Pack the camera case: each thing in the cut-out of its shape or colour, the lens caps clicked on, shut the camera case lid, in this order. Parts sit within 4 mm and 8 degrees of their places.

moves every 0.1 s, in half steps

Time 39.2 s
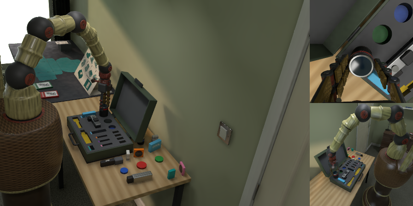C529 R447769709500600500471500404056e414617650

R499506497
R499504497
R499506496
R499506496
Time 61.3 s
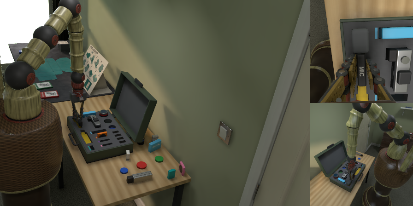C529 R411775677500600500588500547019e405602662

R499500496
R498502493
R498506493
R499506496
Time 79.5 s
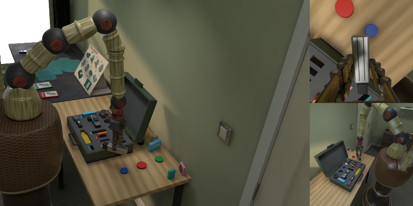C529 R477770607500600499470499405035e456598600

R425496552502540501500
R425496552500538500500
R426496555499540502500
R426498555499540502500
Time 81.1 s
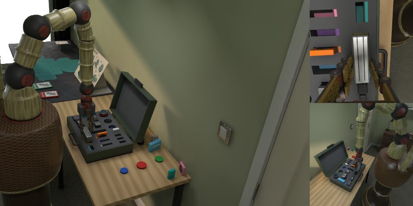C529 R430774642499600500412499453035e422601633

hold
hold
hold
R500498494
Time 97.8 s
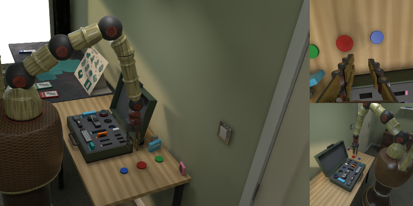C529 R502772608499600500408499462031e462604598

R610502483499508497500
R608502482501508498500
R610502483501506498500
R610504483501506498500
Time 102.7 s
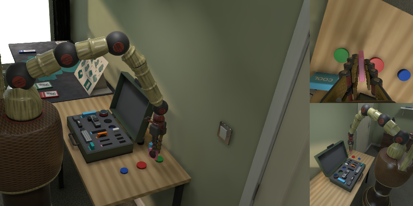C529 R530775610500600500443500418012e471620596

R427482521500462500500
R429482522500462500500
R430482520499462502500
R428484520501462503500
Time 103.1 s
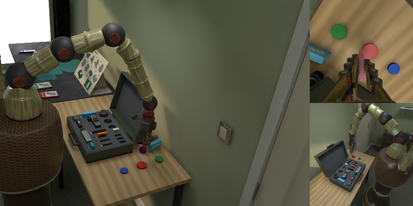C529 R517773614500600499464500407012e466612600

R430484520501462503500
R428484520500462500500
R427484521500462500500
R425484523500462500500
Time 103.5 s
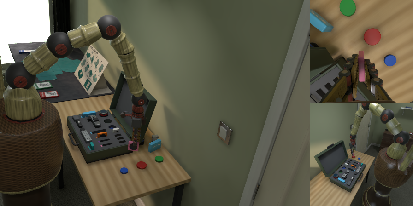C529 R501770618500600500494500400012e460605603

R425484523499460502500
R420484523499460502500
R418486524499462502500
R413488525500462500500
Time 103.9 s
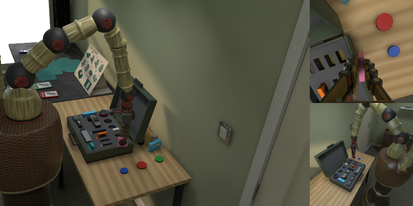C529 R485767623500600499522499402012e454599609

R411488526502462501500
R409492526501464503500
R414498523499470502500
R437510516499478502500
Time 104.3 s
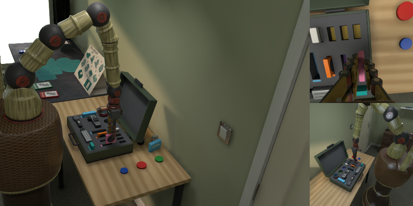C529 R468767629500600499544499410012e446596616

R465518509502488501500
R487514502502494501500
R497504497
R499496496500500500500
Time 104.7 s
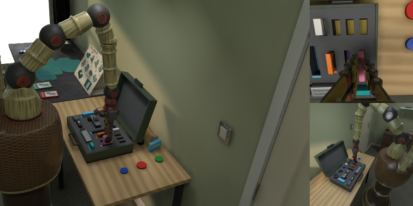C529 R465770630500600500548500412012e446597618

hold
hold
hold
hold
hold
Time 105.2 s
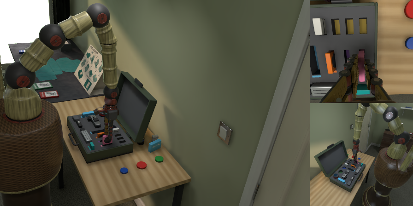C529 R465769630500600500548500412012e446597618

R503498497
hold
hold
Re520504509
R499498497
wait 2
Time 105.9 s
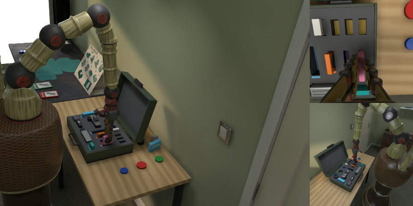C529 R465770629500600500548500412012e446598618

R499502497
R499506497501502503500
R499510497
R499510497
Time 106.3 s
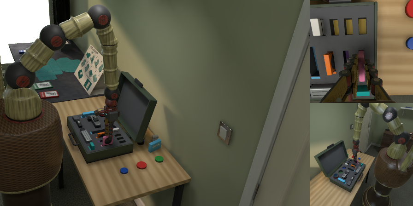C529 R465771629499600500547501412012e448599618

R499510497
R499508497
R499508497
R499508497
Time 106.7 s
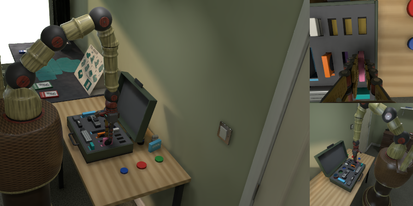C529 R465774629498600500547501412012e449601619

R499508497
R499508497
R499510497
R499510497
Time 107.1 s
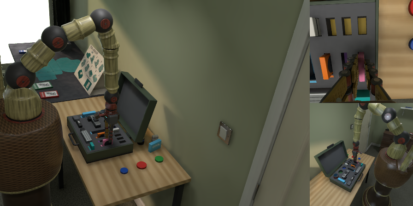C529 R465776629498600500547501412012e450604619

R498508499
R498508499
R499508497
R499508497500500500510
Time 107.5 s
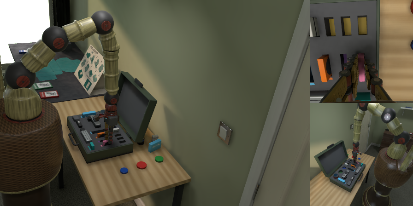C529 R465779629498600500547501412012e451606620

R499504497500500500509
R499502497
hold
hold
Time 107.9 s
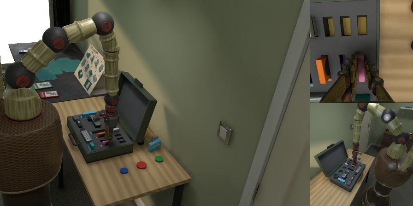C529 R465780629498600500547501412019e451607620

hold
hold
hold
hold
R498474499
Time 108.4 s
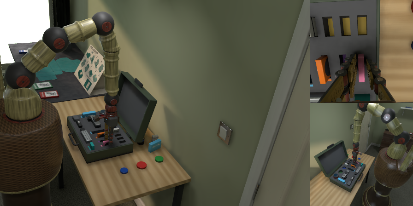C529 R465780629498600500547501412021e451607620

R498448499500502500507
R502416501501512498500
R501396503500524500500
R508384509500534500500
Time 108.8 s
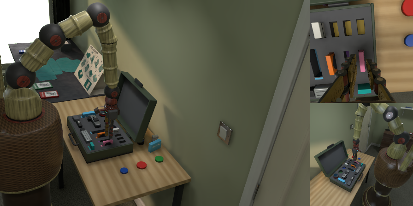C529 R466768629499600500542500409021e444594617

R509386516499538502500
R513394524499540502500
R516400529499542502500
R518408534500542500500
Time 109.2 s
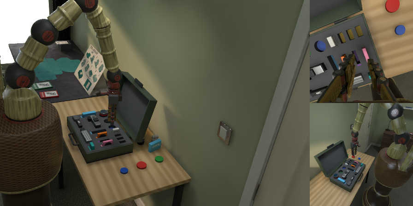C529 R468746633499600500517500401028e432579611

R520414539500540500500
R523420544500540500500
R526426547499540502500
R527432551499540502500
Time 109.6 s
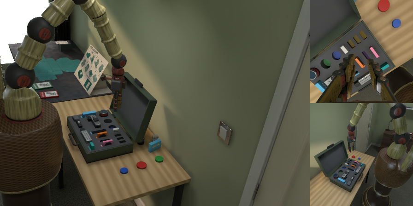C529 R473728643499600500484500401028e424571610

R530438555500542500500
R531442557500542500500
R532448560500540500500
R535452565500540500500
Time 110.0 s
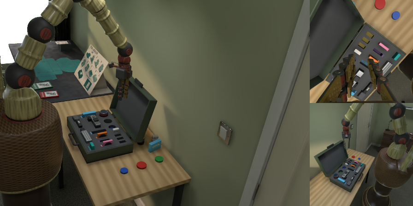C529 R479716655499600499457499410028e421570612

R535456569502540501500
R538456572502540501500
R540458575500540500500
R542460580501540498500
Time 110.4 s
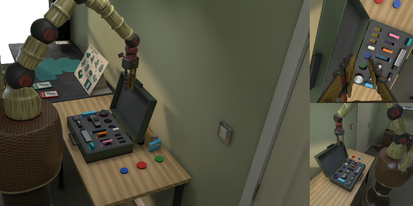C529 R486709668499600499436499423028e423574618

R545462583501540498500
R546466588502538501500
R547476586502534501500
R534502567501526498500
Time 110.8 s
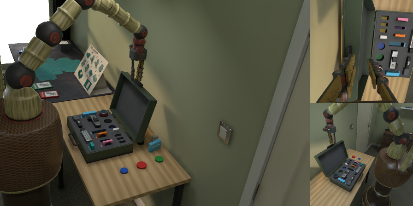C529 R497702688498600499416498446028e428582626

R522524541501516498500
R507538515503508499500
R502540501
R498526493
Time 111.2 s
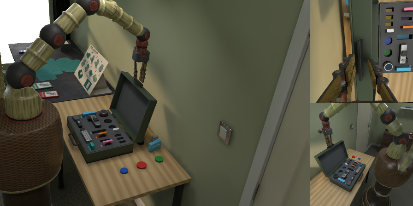C529 R500709695499600499412499453028e432588631

hold
hold
R499498497500500500500
hold
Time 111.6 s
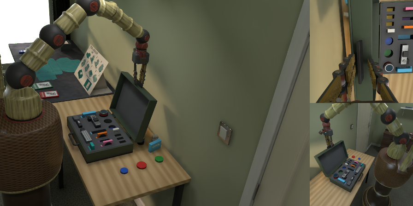C529 R500710694499600500412499453028e432589631

R494494494
R484490486
R467484478
R455480472
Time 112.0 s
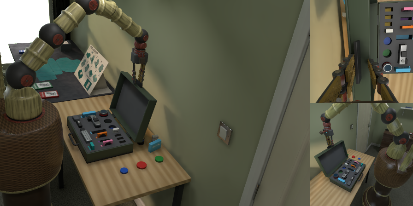C529 R497710693499600500412499453029e430586630

R438480464
R428480458
R423486454
R423490454500500500500
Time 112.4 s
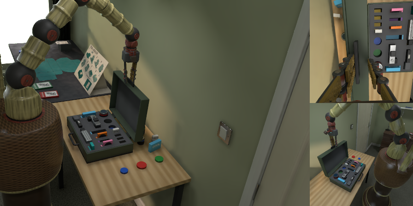C529 R484706686500600500412500453029e421576624

R430496457501500496500
R440498465505500491500
R451502470505500491500
R465500478503500492500
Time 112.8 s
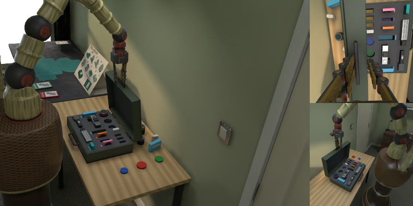C529 R471706679505600503412506453029e412568618

R480500485501500496500
R492498493
hold
hold
